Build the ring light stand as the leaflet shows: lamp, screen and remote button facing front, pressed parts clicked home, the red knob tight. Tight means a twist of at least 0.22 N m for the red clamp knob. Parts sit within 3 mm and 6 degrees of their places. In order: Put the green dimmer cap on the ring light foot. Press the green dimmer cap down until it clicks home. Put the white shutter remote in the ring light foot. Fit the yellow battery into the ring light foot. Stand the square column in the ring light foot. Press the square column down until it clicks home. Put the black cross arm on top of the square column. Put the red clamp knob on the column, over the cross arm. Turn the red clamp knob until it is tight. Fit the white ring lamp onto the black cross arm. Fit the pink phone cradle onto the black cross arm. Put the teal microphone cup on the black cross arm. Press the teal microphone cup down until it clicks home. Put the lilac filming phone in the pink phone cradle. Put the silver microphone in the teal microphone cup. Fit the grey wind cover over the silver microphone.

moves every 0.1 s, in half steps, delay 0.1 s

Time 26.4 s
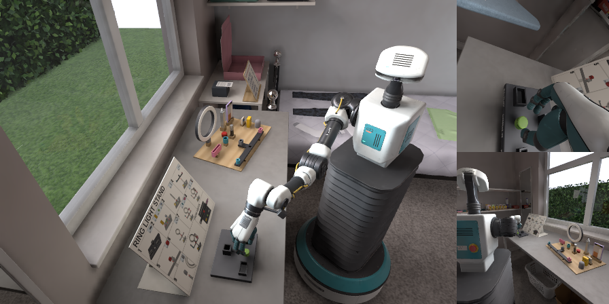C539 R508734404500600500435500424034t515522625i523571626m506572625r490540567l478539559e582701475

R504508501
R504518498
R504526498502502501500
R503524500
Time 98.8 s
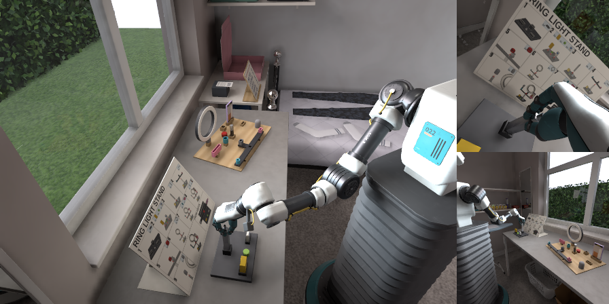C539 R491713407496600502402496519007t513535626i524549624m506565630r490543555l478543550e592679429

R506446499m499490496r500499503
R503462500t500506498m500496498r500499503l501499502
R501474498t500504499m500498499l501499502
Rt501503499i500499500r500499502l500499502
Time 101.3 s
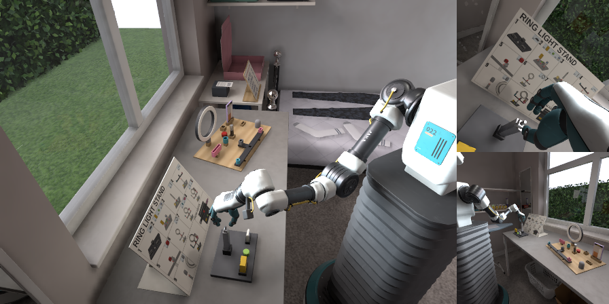C539 R491702407497600501402497520021t515531623i523568624m506568624r490540565l478539559e589676428

R504502498498500496500t499492502i500502501m500502501r500500501l500500501
hold
Rt499488503
hold
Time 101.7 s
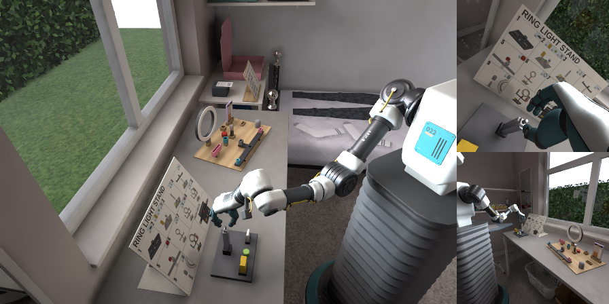C539 R491702407500600500402500520025t515527624i523568625m506568625r490540565l478539560e588675428

R503496500t501507500i498493500m498492500
Rt502514500i498491500m497490501
Ri498491500m498489501
Ri499491500m500492500
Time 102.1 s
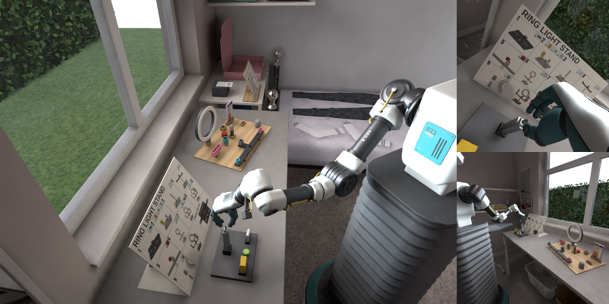C539 R491702407500600500402500520012t516534625i522561625m504561626r490541566l478539560e588675428

Rt500503500m500495499
hold
hold
hold
hold
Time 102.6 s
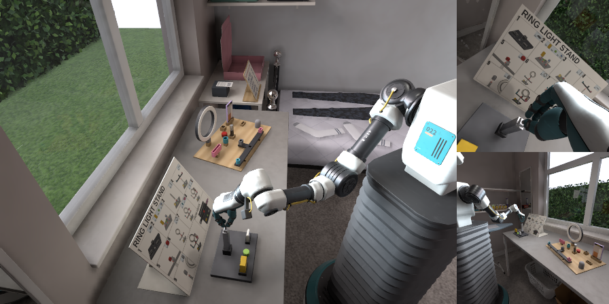C539 R491702407500600500402500520000t516539625i521554625m504555625r490541566l478539560e588675428

hold
R503502500
R501508498
R503512500
R503510500
R503512500
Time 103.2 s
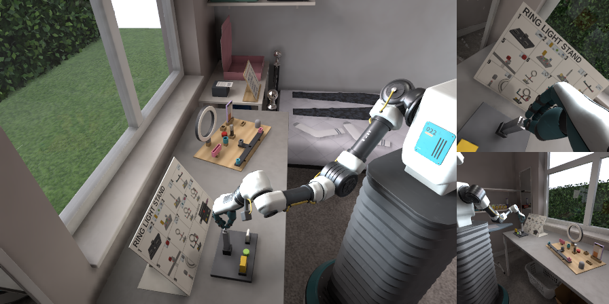C539 R491704407500600500402500520000t516539625i521554625m504555625r490541566l478539560e589675428

R503512500
R503512500
R501510498t499500500
R501504498m501499501
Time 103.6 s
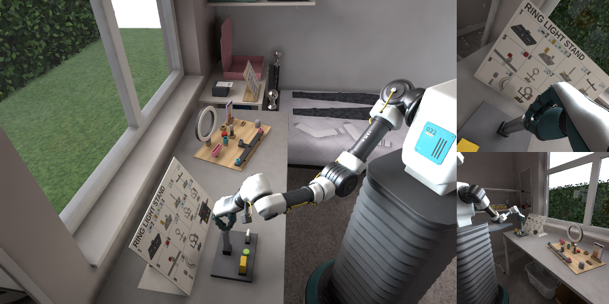C539 R491708407500600500402500520001t516539625i521554626m504555625r490541566l478539560e589676429

R504500498m501499501
Rt498502499
hold
R503504500t497504498m500501501
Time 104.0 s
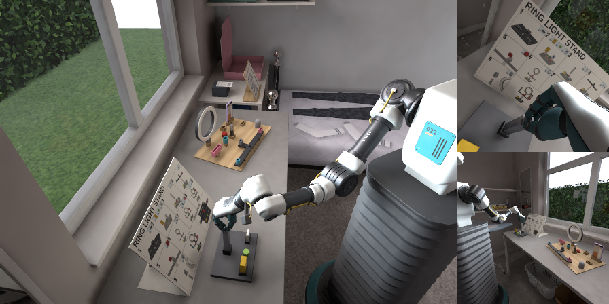C539 R491708407499600500402499520001t516538625i521554626m505553625r490541566l478539560e589676429

R503516500
R504530498
R507532497t498503500m499503501
Rt498505500m498505503
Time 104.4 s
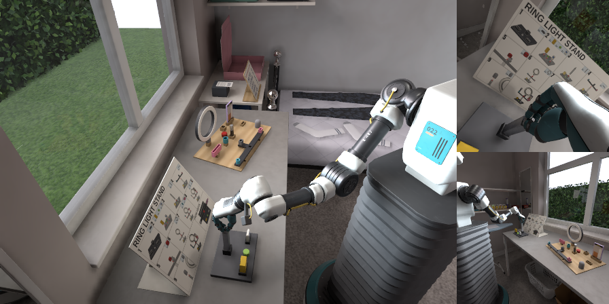C539 R490709407498600500402498520001t515536625i521554626m505552623r490541566l478539560e589676429

Rt498508499m497508504
Rt499510498m498509506
Rt500512497
R504530501t500512496m501508506
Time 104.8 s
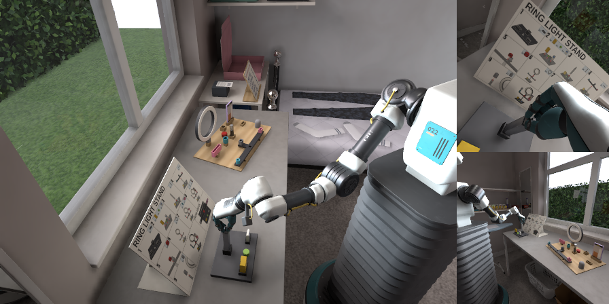C539 R491709406498600500402498520000t514538625i521554626m503553623r490541566l478539560e589676429

R504534501
hold
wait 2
R504524498t499501499m500501501
R504512498t500501500m500500501
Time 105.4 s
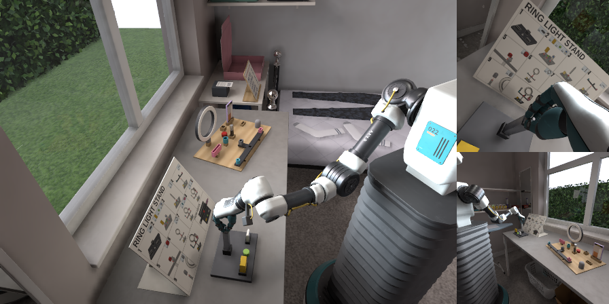C539 R491709407497600500402497520000t515538625i521554625m504553623r490541566l478539560e589676429

R504504498t500498500i500502500m500502500
R504494498t500496500i499505500m500505501
R504490501t500489499i500512500m500513501
R503486500t500481499i501519500m501523502
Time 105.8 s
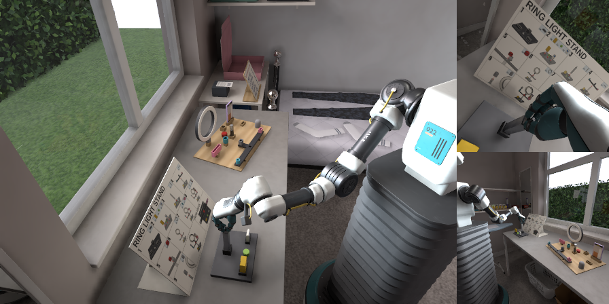C539 R491709407500600500402500520003t515536625i521555625m504554623r490541566l478539560e589676429

R502486501t500487499i502513500m501515501
R502488501500498500500t500494500i502506500m501506501
R502498501i502500500m501498500
R503506500t500501500m501498500
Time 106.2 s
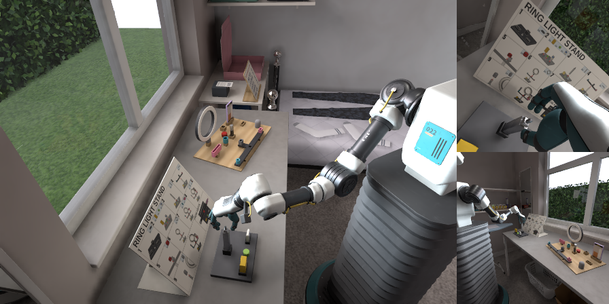C539 R491707407500600500402500519036t515521624i522572625m505573625r490541566l478539560e589676429

R504514498i501500500
R504520498
R503524500
R503524500
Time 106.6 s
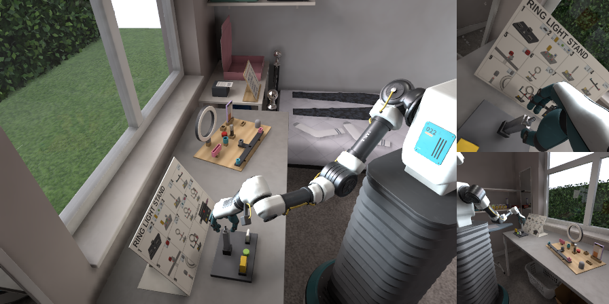C539 R491711407500600500402500519034t515522624i524571625m506571625r490541566l478539560e589677430

R503518500
R503510500
R503502500
hold
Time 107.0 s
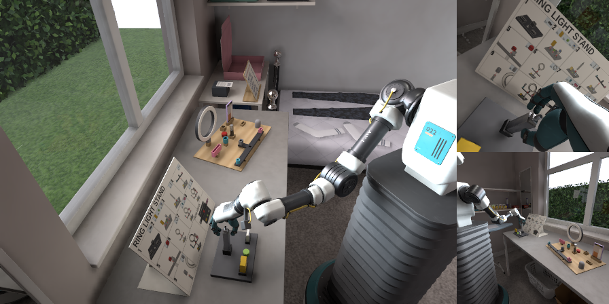C539 R491715407500600500402500519034t515522624i524571625m506571625r490541566l478539560e590677430

hold
Rt500505500i500495500m500495500
hold
Rt500505500i500495500
Rt500504500i500495500m500495500
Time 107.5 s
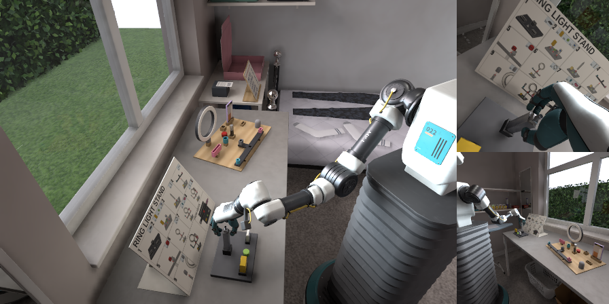C539 R491716407500600500402500519027t515525624i524568625m506568625r490541566l478539560e590677430

Rt500504500i500495500
Rt500504500i500495500m500495500
Rt500504500i500495500m500495500
Rt500499500i500499500m500495500
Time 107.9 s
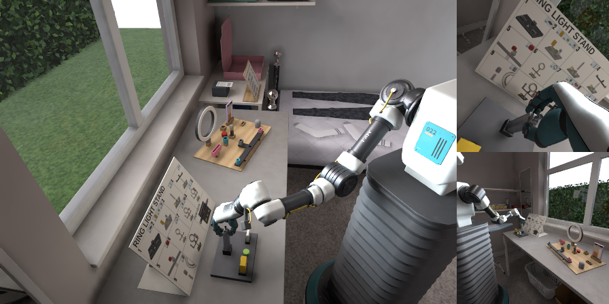C539 R491715407500600500402500519018t515529625i524562626m506563625r490541566l478539560e590677430

Rt501508498i499496499m500497499l501500499
Rt502523492i498489496m499491495r500500498l501500498
Rt504536484i497482493m499485492r500500497l501500497
Rt505538482i497481492m499483491
R503494500i497480492m499482491r500500497l501500497
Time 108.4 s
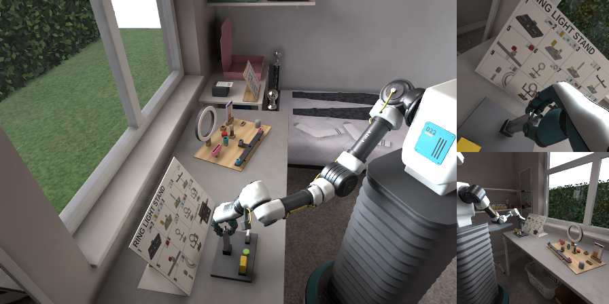C539 R491716407500600500402500519014t515531624i524561626m506561625r490540564l479539558e590677430

R503488500r500500497
R501486498l500500498
Rr500500497l500500498
Rt507537482i495485493m502481490l500500498
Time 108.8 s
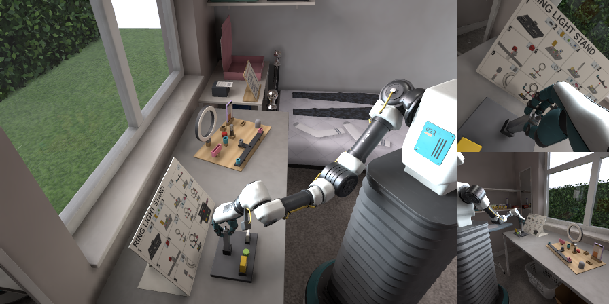C539 R491715407501600500402500518011t513532624i525557625m503561625r491540561l479539555e590677430

Ri496490495m502480489r499501497l500501498
hold
R501488506t504519493i499494497m501489495r500500499
R500490507t501500500i501500500m503499500r501499501l500499501
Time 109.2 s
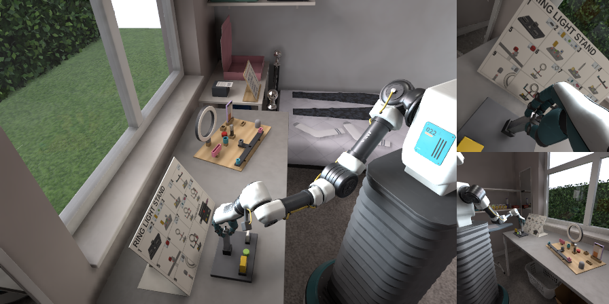C539 R491715406500600500402500518009t511533624i523554624m501562625r490541558l479540553e590677430

R500492507t501498500i501502500m502502500
R501494506t500496500i500504500m500504500r500500501
Rt501491500i501513501m500510500r500500502l500500502
Rt502485500i500522501m501517499l501499502
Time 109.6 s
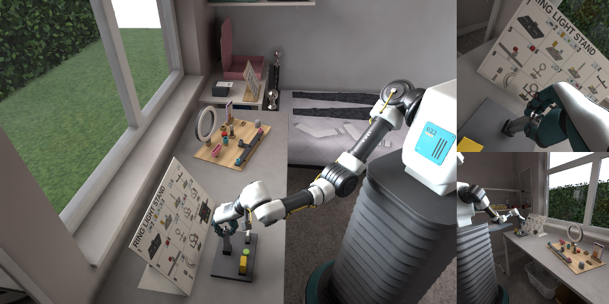C539 R491715406500600500402500518015t512530624i525556624m503565626r491540559l479539553e590677430

R499486504t502488500i500524500m502510499r499501504l500500502
R502474501t502494500i498513500m503504500r499500504l500500502
R502456497i499502500r499500504l500500502
R504440495i499496501r500500502
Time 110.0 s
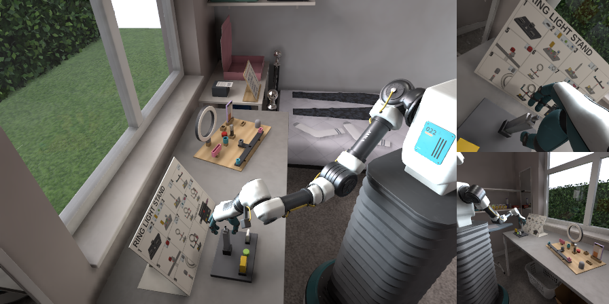C539 R490713408500600500402500519046t514517624i525580624m505578625r490540563l478539556e589677430

R507442517500502500500r500500502l501500502
R515468555500504500500
R520496586500504500500
R520512598500504500500l500500501
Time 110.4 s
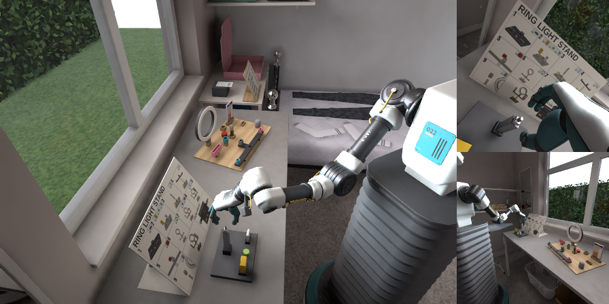C539 R492703415500600500402500521044t515517624i524576625m506577626r490540565l479539558e590680435

R522518602500506500500
R522518602500506500500
R521518601500506500500
R519518600501506498500
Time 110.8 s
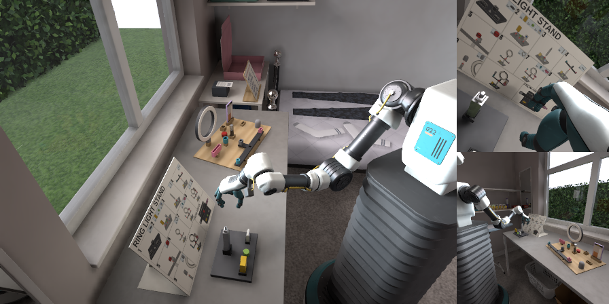C539 R496707434500600500403500524044t515517624i524576625m506577626r490540566l479539559e593687447

R519520600501506498500
R519520600502506501500
R517522599502506501500
R516522601500506500500
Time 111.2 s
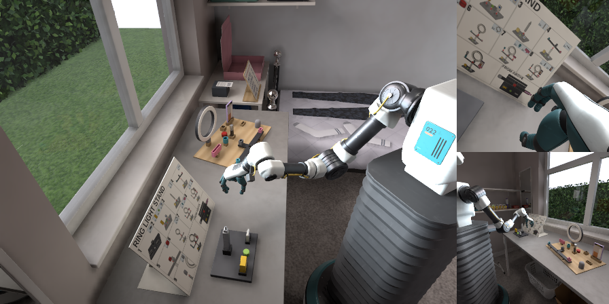C539 R500713459500600500404500529044t515517624i524576625m506577626r490540566l479539559e598692473

R516522601500506500500
R515520599500504500500
R515522599500504500500
R513522601500506500500
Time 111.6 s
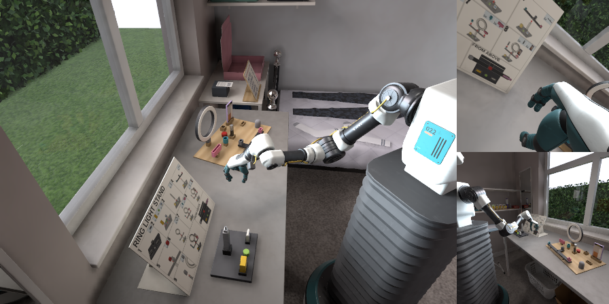C539 R502718478500600500405500532044t515517624i524576625m506577626r490540566l479539559e601690490

R515522602500506500500
R515520599500506500500
R516520601500506500500
R518518602502506501500
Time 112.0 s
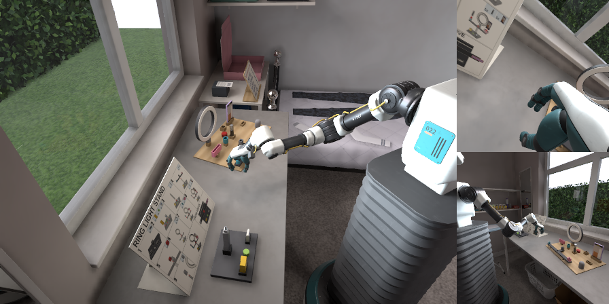C539 R505723500500600500407500535044t515517624i524576625m506577626r490540566l479539559e607681512

R519518600502506501500
R520518598500506500500
R522516600500506500500
R525516599500506500500
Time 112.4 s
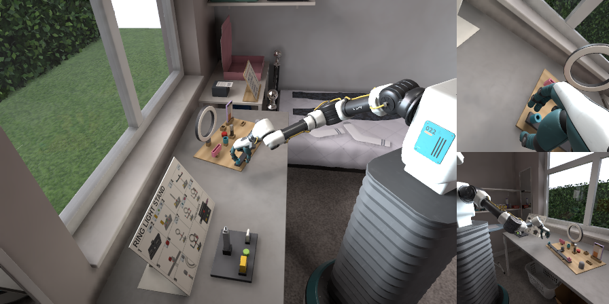C539 R509728523500600500408500540044t515517624i524576625m506577626r490540566l479539559e611668527

R527516596500506500500
R525516592
R523516581502504501500
R521514567502504501500
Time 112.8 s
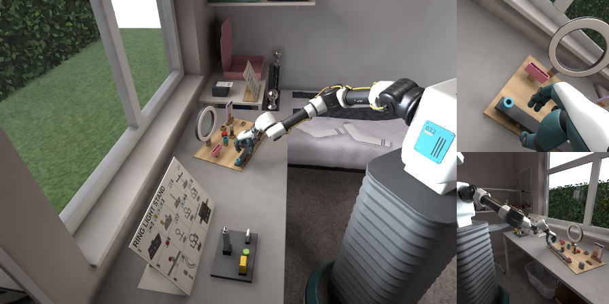C539 R514733544500600499410500543044t515517624i524576625m506577626r490540566l479539559e613656536

R519510553500504500500
R514506539
R510504524
hold
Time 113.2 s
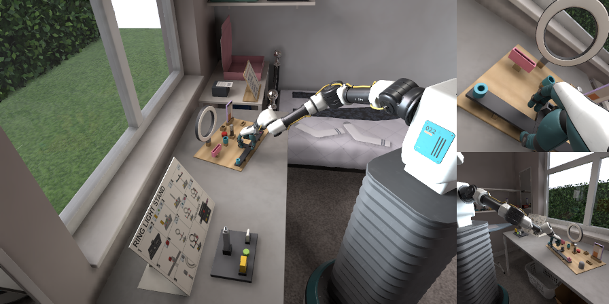C539 R518736557500600499411500545044t515517624i524576625m506577626r490540566l479539559e614654537

hold
hold
R502496497
R502498497502502501500
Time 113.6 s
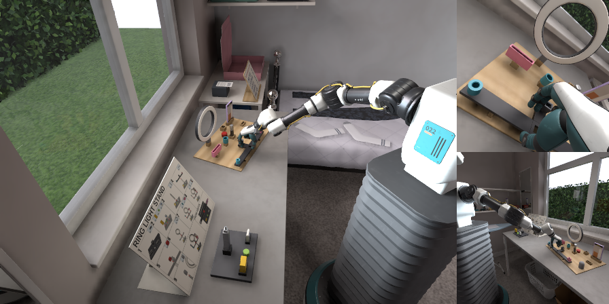C539 R518736558500600499411500545044t515517624i524576625m506577626r490540566l479539559e614654537

R500512497
R498526496503500500500
R499530494501500498500
R501524496
